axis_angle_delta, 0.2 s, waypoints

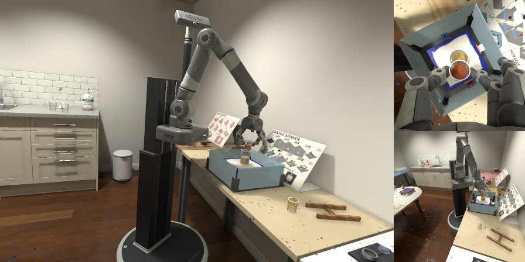R 410 172 228, -16 40 -90, 91 42 2, 35, tips 0 -30 176, 30 95 177, 0 28 178, -30 95 176. Base. Camera 797 -1028 516, -51 83 -20, 84 54 10

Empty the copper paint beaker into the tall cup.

position: 0.0 0.0 0.0; gripper: 2.0; thumb: 0.0 1.4 -0.4; index: 0.0 0.0 0.0; middle: 0.0 -2.3 -0.7; ring: 0.0 0.0 0.0
base: 0.0 0.0 0.0
